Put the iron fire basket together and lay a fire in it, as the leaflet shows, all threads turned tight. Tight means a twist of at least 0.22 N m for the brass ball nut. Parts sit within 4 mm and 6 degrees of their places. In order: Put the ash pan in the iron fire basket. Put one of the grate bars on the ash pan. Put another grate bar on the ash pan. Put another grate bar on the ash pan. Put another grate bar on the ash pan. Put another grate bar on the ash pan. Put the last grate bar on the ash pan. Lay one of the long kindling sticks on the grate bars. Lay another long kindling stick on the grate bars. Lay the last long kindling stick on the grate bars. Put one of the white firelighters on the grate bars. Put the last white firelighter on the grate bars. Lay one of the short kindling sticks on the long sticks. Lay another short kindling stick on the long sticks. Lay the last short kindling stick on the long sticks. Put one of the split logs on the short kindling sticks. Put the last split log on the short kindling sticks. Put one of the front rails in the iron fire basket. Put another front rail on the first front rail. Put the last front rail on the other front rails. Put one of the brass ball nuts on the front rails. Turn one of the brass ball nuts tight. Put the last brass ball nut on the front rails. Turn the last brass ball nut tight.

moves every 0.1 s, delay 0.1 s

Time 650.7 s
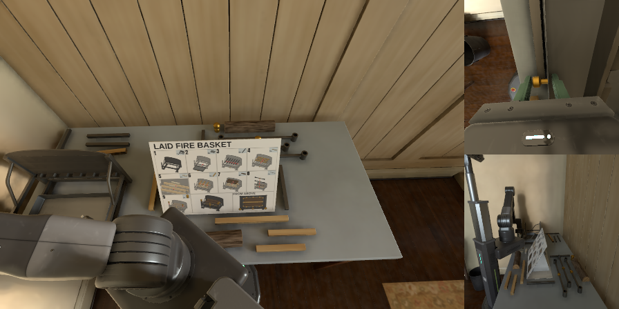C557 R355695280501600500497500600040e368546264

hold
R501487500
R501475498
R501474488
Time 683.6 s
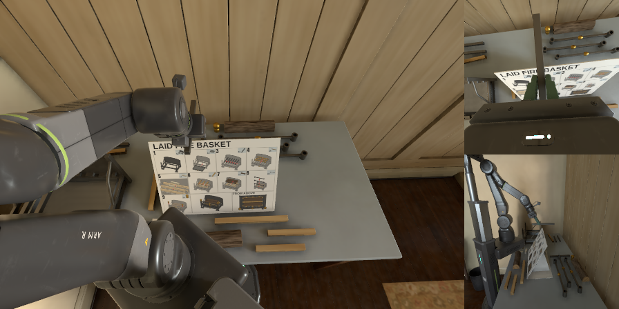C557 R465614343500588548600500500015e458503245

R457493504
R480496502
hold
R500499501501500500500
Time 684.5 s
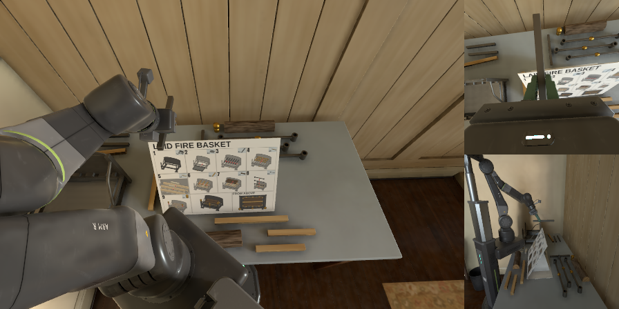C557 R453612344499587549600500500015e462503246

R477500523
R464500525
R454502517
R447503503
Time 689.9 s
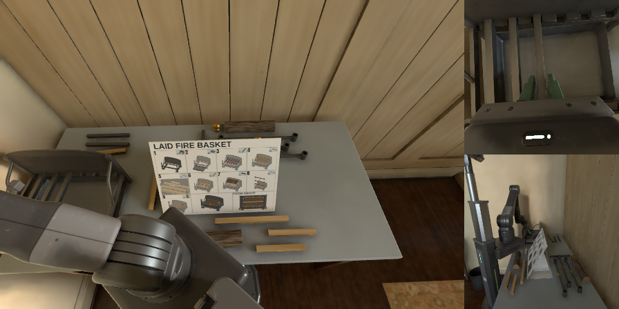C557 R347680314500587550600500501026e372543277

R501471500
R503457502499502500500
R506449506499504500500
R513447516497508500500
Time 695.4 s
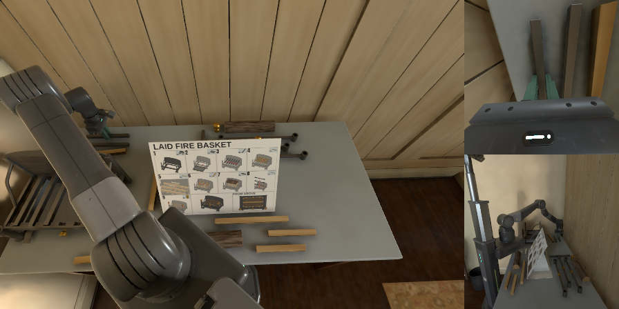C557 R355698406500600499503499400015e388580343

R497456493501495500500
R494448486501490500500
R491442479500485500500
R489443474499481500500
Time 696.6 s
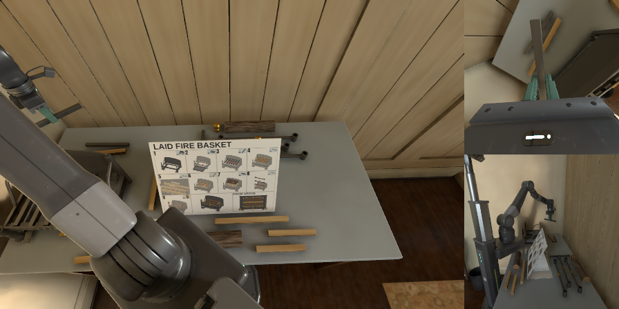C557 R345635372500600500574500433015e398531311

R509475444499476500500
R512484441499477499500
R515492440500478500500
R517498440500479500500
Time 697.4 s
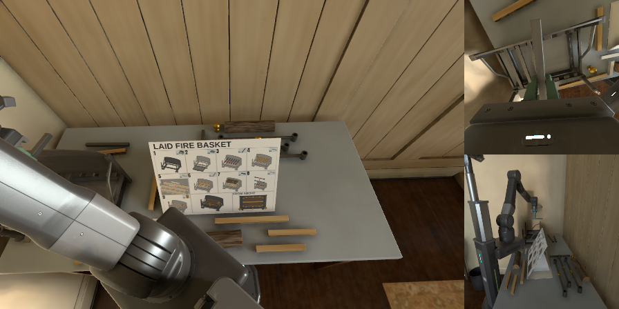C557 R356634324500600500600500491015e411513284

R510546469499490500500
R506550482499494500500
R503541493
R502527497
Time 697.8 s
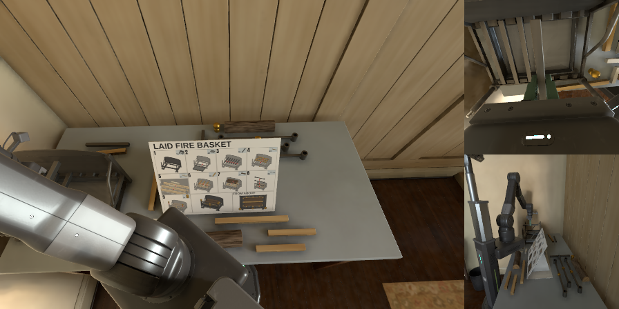C557 R359654315500600499600500502015e401518284

R502512499
hold
hold
hold
hold
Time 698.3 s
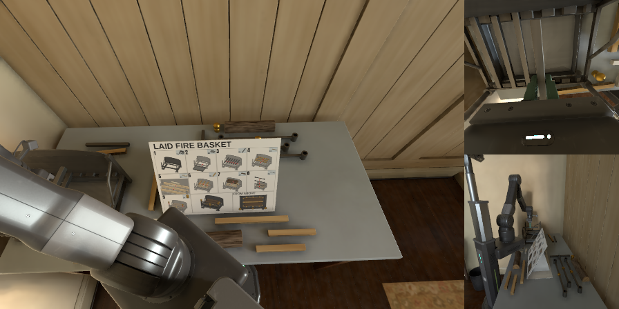C557 R359657314500600499600500501015e398520285

R501499500
R501505503
R501515508
R500526512
R501534515501500500500
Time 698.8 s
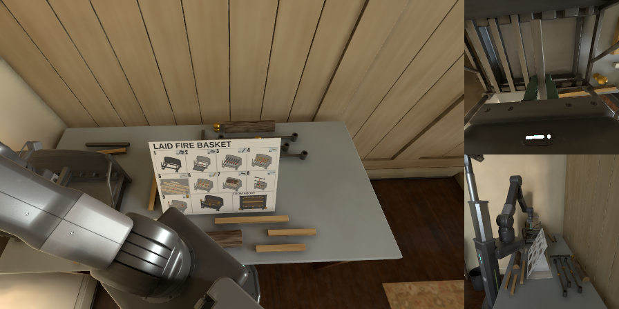C557 R359664318500600499600500501015e393524288

R501535515
R502532510
R502525505
R501518502
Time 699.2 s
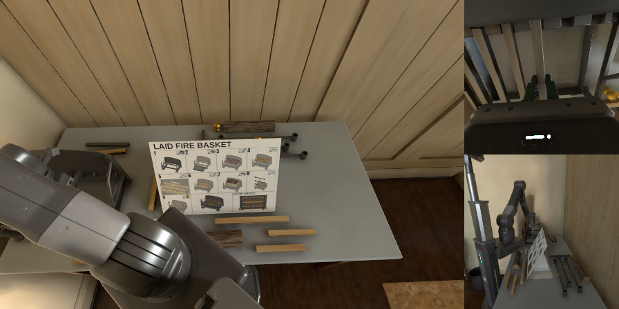C557 R359678322500600500600500501015e384535295

R500510500
R501503499
hold
hold
R501500500500500500511
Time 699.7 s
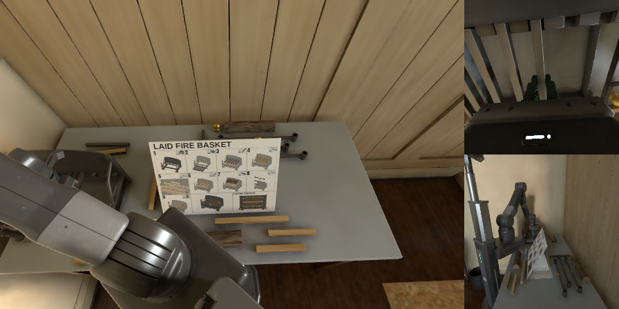C557 R359681322500600500600500501015e382537295

hold
hold
hold
hold
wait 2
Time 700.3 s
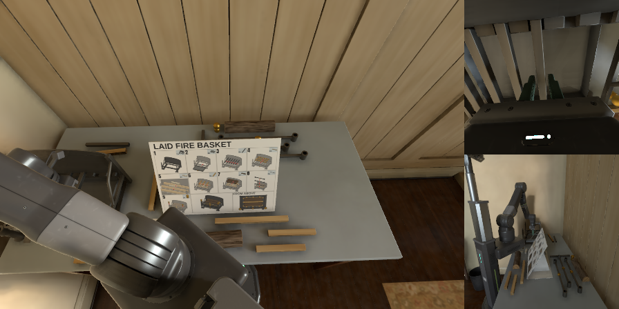C557 R359681322500600500600500501026e382537296

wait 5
R501486500
R501471500
R502457500
R502449500
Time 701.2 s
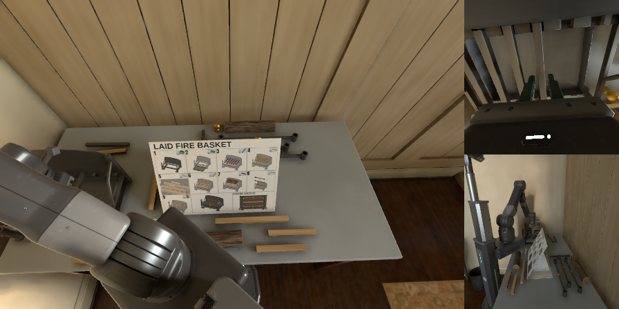C557 R359671322500600500600500501026e389529293

R501445500
R501445500
R501446503500499499500
R501448510500496499505
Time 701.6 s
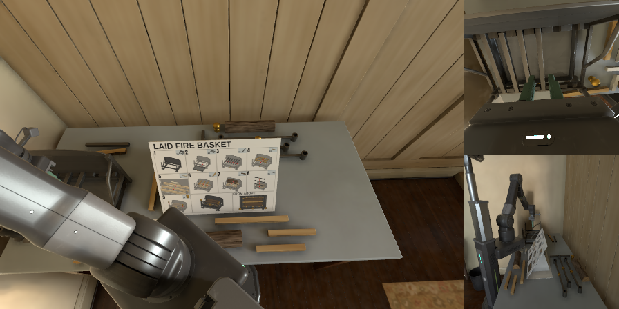C557 R359647323500600500600500502026e405517287

R500459528500487500500
R500472548500477500500
R500486561500471500500
R499496565500468500500
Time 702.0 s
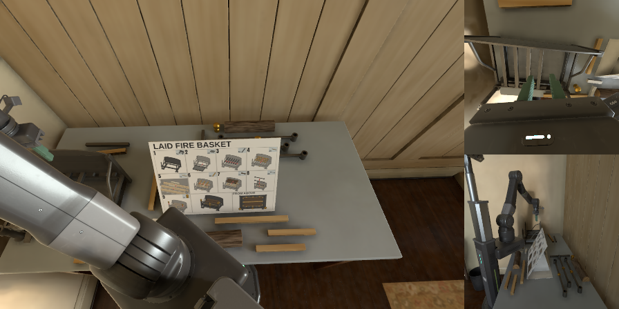C557 R359634341500600500595500531031e410515292

R499510564500466500500
R500524560500465500500
R501538552500465500500
R500548545501466500500
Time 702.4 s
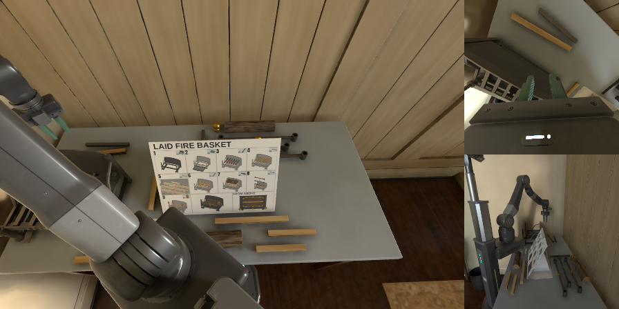C557 R359643367500600499568500574031e403526309

R500553541501467500500
R499553540501467501500
R499552540500468501500
R500549537500470500500
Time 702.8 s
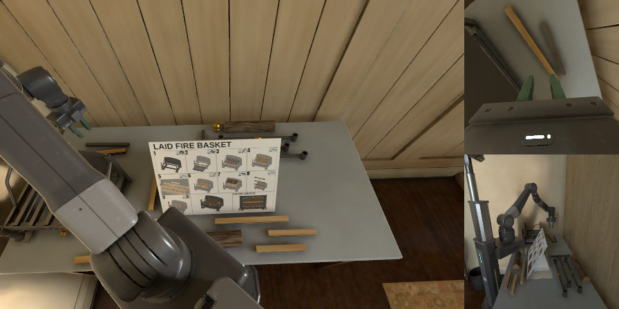C557 R358665385500600499526501597031e395545326

R500538529501477500500
R500525519501484501500
R500512508501492501500
R500504501501497500500
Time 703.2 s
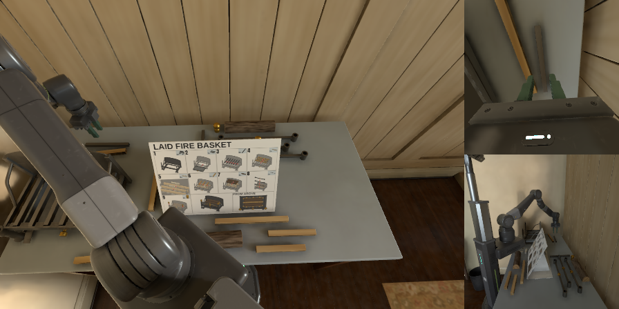C557 R359678394500600500500500600031e392556334

hold
hold
hold
hold
R500509499
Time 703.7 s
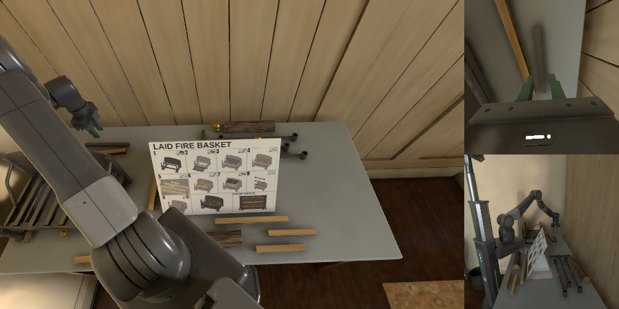C557 R358678394500600500500500600031e392556334

R499520499
R498530499
R498532500
R500530499
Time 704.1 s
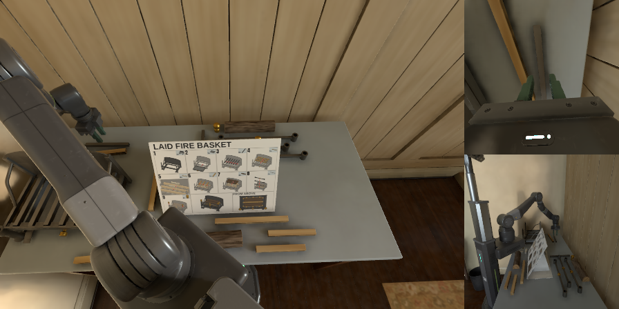C557 R357689394500600500500500600031e389564337

R501524499
R501519499
R500515499
R500509499
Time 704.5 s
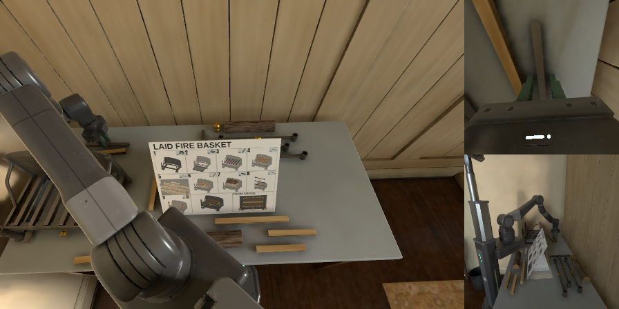C557 R358698394500600500500500600031e387571339

hold
hold
R501499499500500500469
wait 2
R500499500
hold
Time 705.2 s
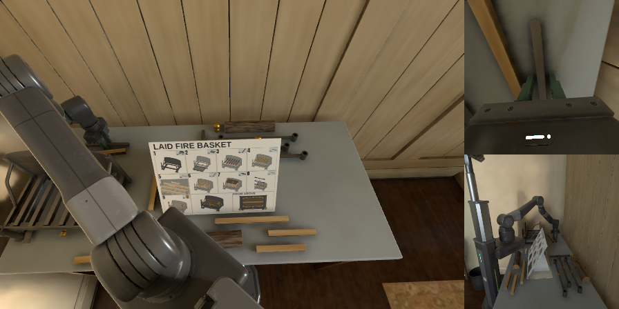C557 R358699394500600500500500600025e387572339

hold
hold
hold
R500486499
R500471499
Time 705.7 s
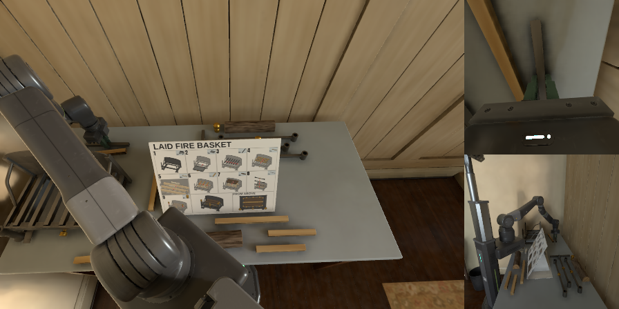C557 R358699394500600500500500600015e387570339

R500457499
R501450499
R500447500
R501447499
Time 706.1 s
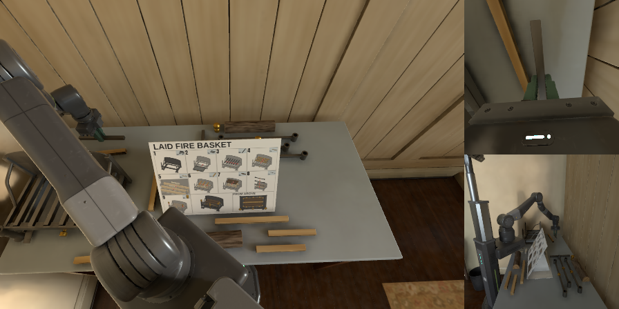C557 R357681394500600500500500600015e391557334

R501448498
R499447496500502500500
R495448488500508500500
R492449477500514500500
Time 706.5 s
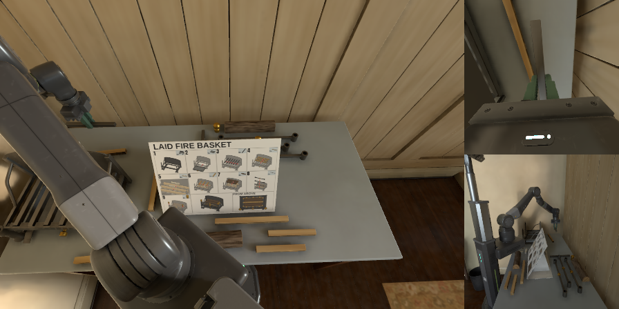C557 R357659393500600500502500600015e396544327

R487454465500521500500
R485459455500528500500
R489466448500532500500
R497472444500533500500
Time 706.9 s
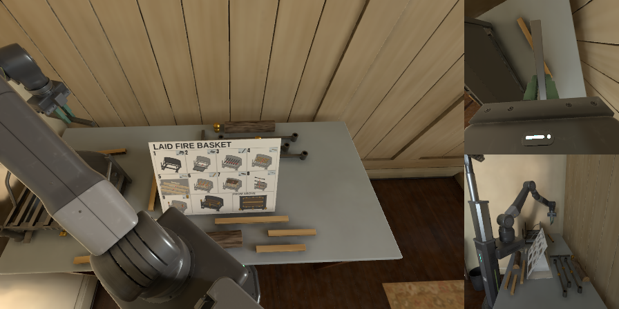C557 R352640377500600501537500593015e400530312

R508483442499533500500
R518492441499532500500
R523497441500531500500
R525498441500531500500
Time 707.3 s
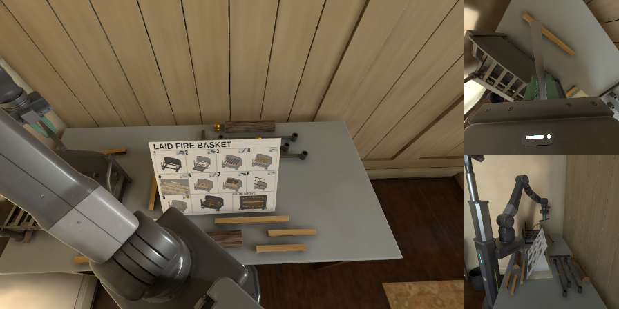C557 R356635353500600500576500565015e408518297

R525499441500532500500
R525501441500531500500
R524508443499530500500
R522518450499527501500
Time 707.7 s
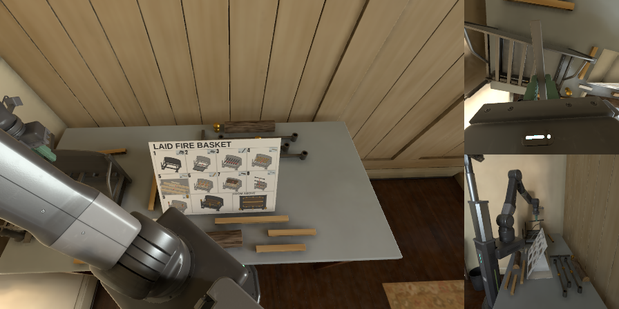C557 R366635327500600501597500524015e417510284

R514534468500518500500
R507547485500508500500
R502543496
R501529499
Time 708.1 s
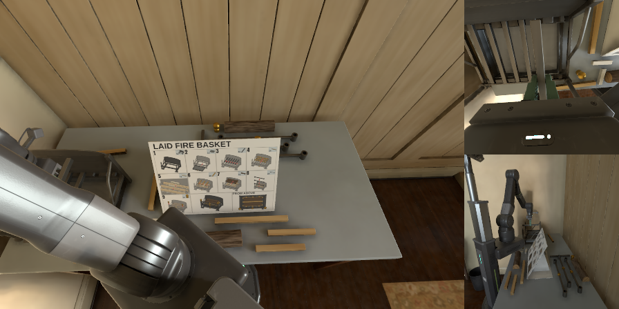C557 R371652316500600501600500502015e407515284

R501513499
R502503499
hold
hold
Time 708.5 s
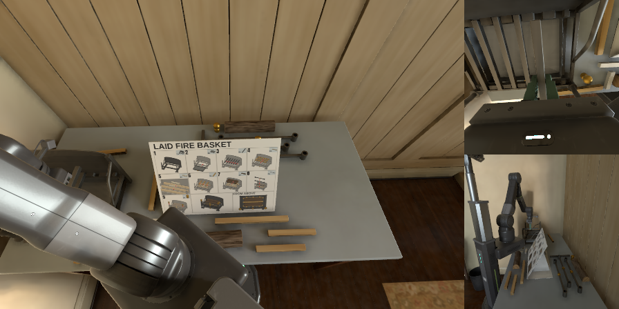C557 R371657315500600501600500502015e404517285

R501510505500501500500
R501522510
R501531514
R501534515
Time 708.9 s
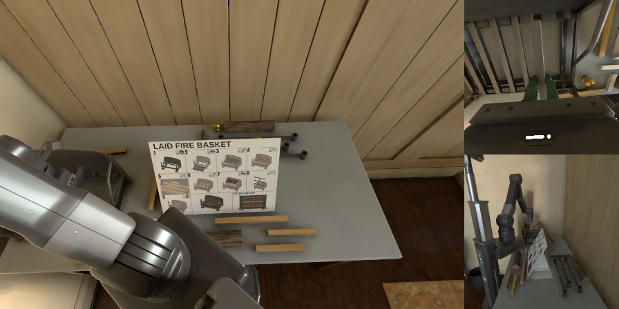C557 R371664318500600500600500501015e397523291

R501534512500500500500
R501529507
R501521502
R501513500500500500500
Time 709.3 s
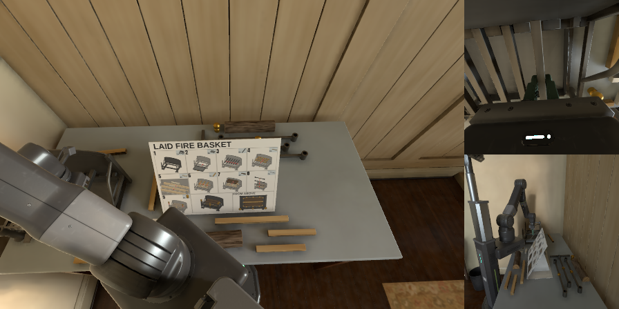C557 R372678323500600500600500501015e387533297

R501506500
hold
hold
R501500499500500500511
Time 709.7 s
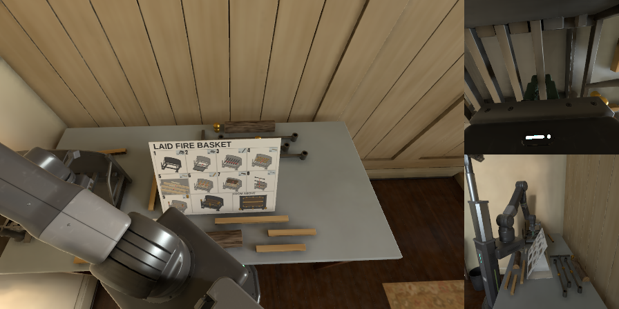C557 R372681323500600500600500501015e386534298

hold
hold
hold
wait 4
R501486500
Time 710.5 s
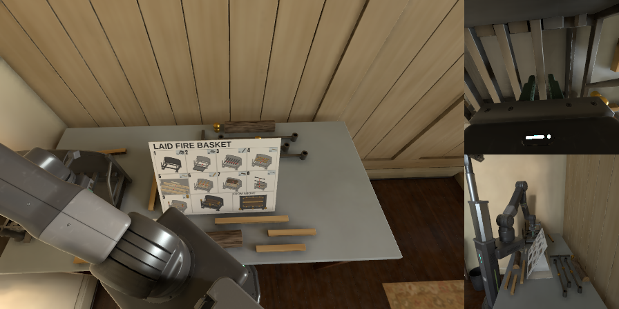C557 R372681323500600500600500501026e386534298

R501471500
R504457502
R507450504
R513446509
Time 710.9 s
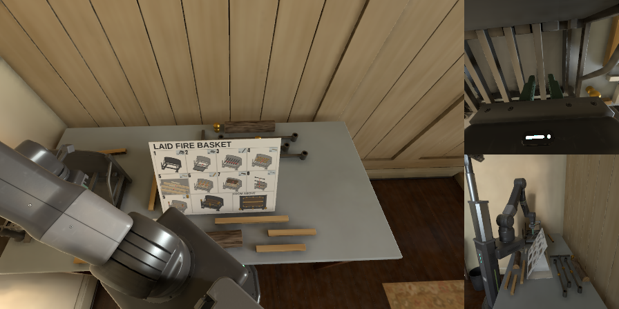C557 R372667323500600500600500501026e399522293

R519447513
R528452519
R535458525
R542465531
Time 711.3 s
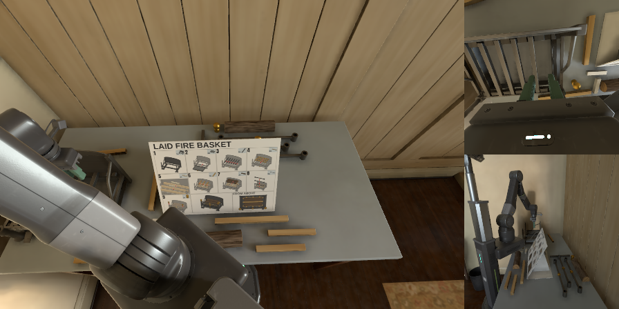C557 R382646330500600500600500501026e419511289

R547471534
R550477536
R552482538
R553491539
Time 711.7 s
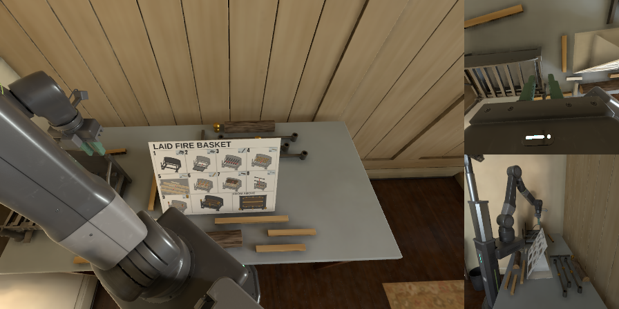C557 R402634345499600500600501501026e433507291

R554500539
R553511539500499499500
R551520538
R548531536
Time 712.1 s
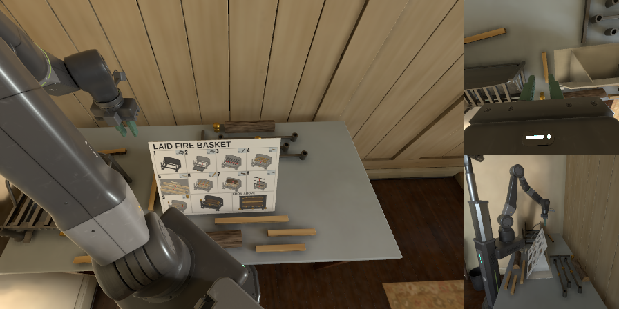C557 R424635362499600499600501502026e438509302

R545538533
R542543531
R541544530
R540546530501499500500
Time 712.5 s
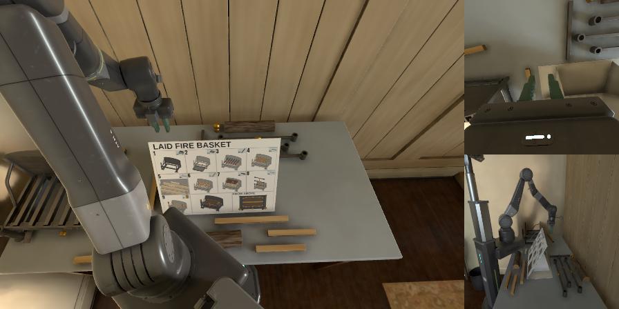C557 R443651375500600499600500502026e442519323

R540546530
R539545528
R537541526
R529532520
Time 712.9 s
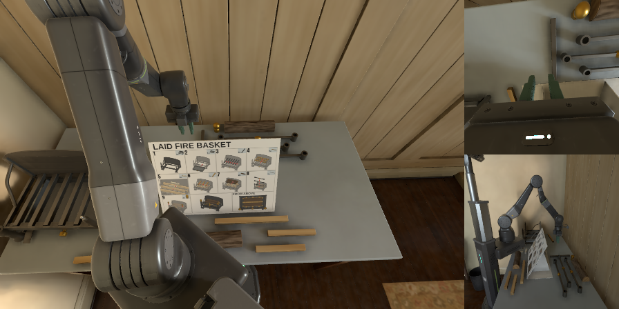C557 R460670388499600500600501503026e449534342

R519522513
R509511506
hold
R500500499
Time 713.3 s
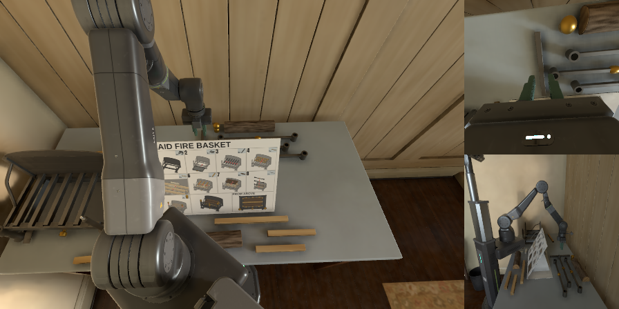C557 R467678393500600500600500503026e452540347

R500500499
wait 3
R499500498
hold
hold
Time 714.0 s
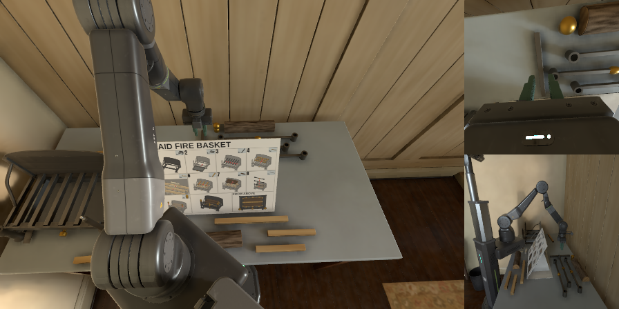C557 R467678393500600500600500503026e452540348

hold
R500509500
R499519501
R499529502
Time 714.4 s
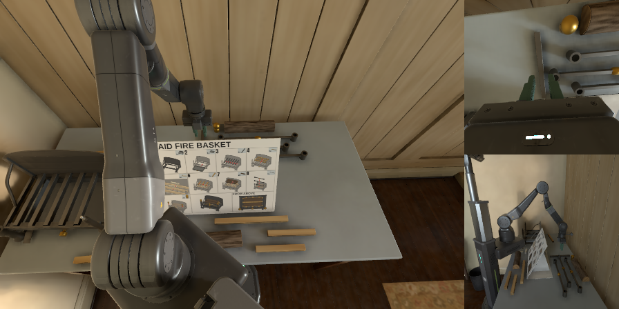C557 R467682393500600500600500503026e452543350

R499532501
R499530500
R499524499
R500519500
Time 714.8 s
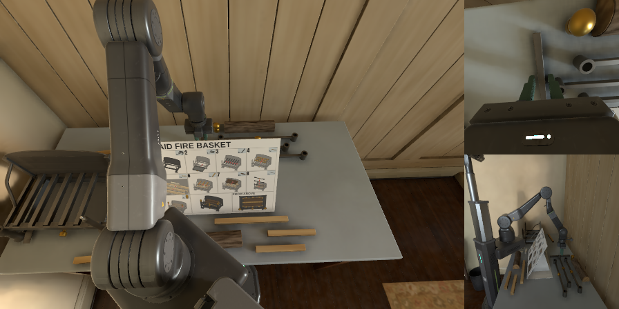C557 R466695394500600500600500503026e452553357

R500515500
R500508499
hold
hold
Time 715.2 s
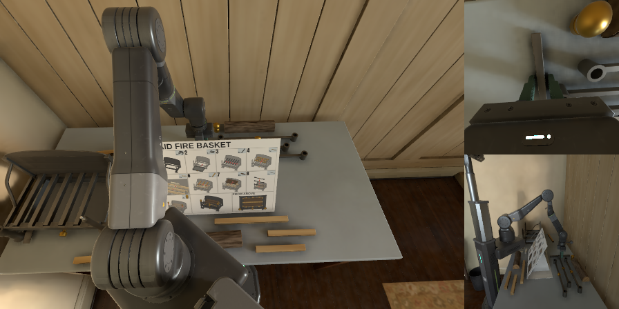C557 R466699394500600500600500503026e451556359

R500499499500499500474
hold
hold
hold
hold
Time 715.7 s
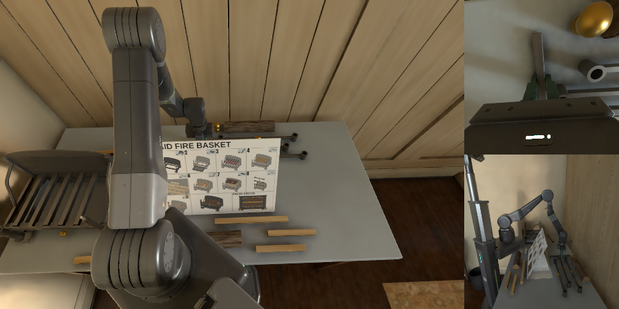C557 R466699394500600500600500503015e451556359

hold
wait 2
R500486498
R499472499
R489459500
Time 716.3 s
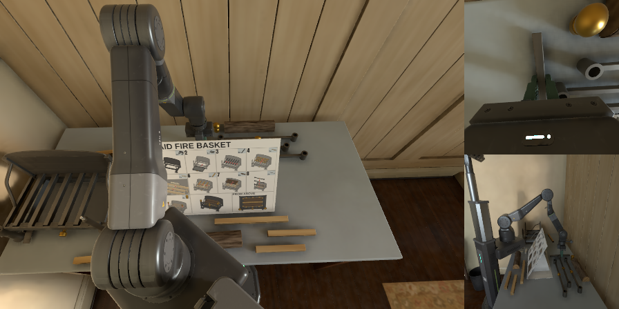C557 R466694394500600500600500503015e451552356

R476452502
R464451503
R458454503500501500500
R455455503
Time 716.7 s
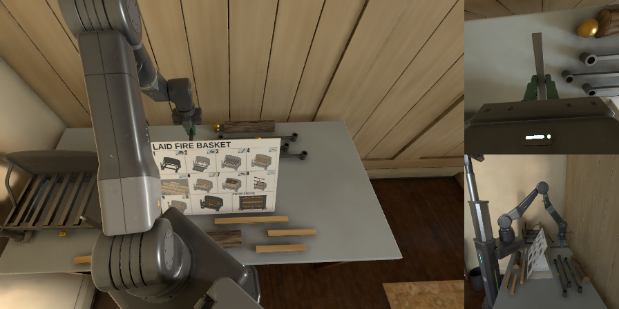C557 R452674395500600500600500503015e443538345

R454455503500500500500
R455455503
R455455504
R455455504
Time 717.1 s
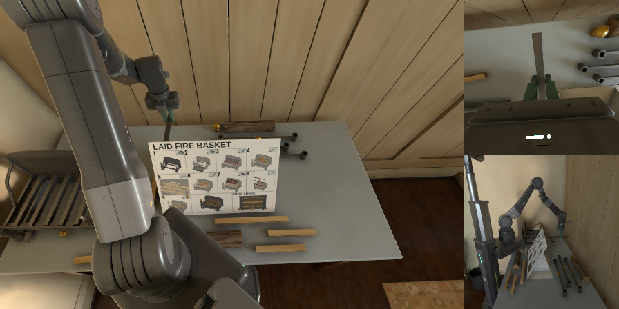C557 R433656397500600500600500503015e435529334

R455456502
R455457496
R456461488
R463473469
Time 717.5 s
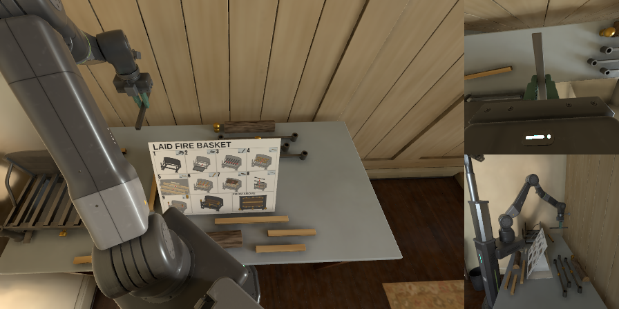C557 R413638396500600500600500503015e428523324

R471486452
R476494442500501500500
R479498439
R480499439
